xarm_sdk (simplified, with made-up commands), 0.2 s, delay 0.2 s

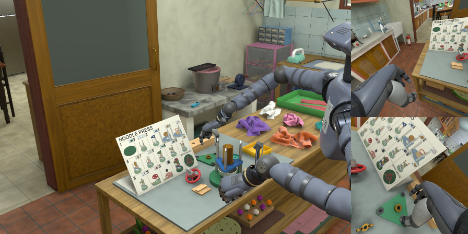R 633 -340 113, 0 0 -100, 100 -3 0, 39, tips 15 10 124, 15 84 126, 6 43 74, -10 41 66, -22 39 60. L 442 300 235, 7 -42 -91, -99 -17 0, 15, tips 15 -26 124, 15 -68 125, 7 -43 74, -10 -40 66, -22 -39 59. Base. Camera 317 1412 978, 25 -89 -37, -97 -26 -3
right.set_servo_cartesian([633.1, -340.2, 112.6, 180.0, -0.2, 88.4])
right.set_gripper_position(347)
right.move_thumb(15.1, 9.6, 124.3)
right.move_index(15.0, 84.0, 125.5)
right.move_middle(6.5, 43.5, 73.8)
right.move_ring(-10.2, 40.5, 66.3)
right.move_little(-21.6, 39.0, 59.8)
left.set_servo_cartesian([441.5, 300.3, 234.5, 179.9, -24.9, -80.0])
left.set_gripper_position(133)
left.move_thumb(15.0, -25.6, 124.1)
left.move_index(15.2, -68.0, 125.5)
left.move_middle(6.6, -43.5, 73.7)
left.move_ring(-9.6, -39.9, 66.1)
left.move_little(-21.6, -39.1, 59.2)
base.move(0.0, 0.0, 0.0)

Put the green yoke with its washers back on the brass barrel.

right.set_servo_cartesian([636.3, -344.3, 63.8, 179.7, -0.1, 88.3])
right.move_thumb(15.0, 9.7, 124.3)
right.move_index(15.0, 84.4, 125.5)
right.move_middle(6.5, 43.3, 73.0)
right.move_ring(-10.2, 40.5, 66.5)
right.move_little(-20.9, 39.5, 59.5)
left.set_servo_cartesian([441.0, 300.6, 234.4, 179.9, -25.0, -80.0])
left.set_gripper_position(135)
left.move_thumb(15.3, -26.0, 123.9)
left.move_index(15.3, -67.5, 125.3)
left.move_middle(6.6, -43.5, 73.9)
left.move_ring(-9.7, -39.9, 66.1)
left.move_little(-21.4, -39.1, 59.3)
base.move(-0.1, 0.0, 0.0)
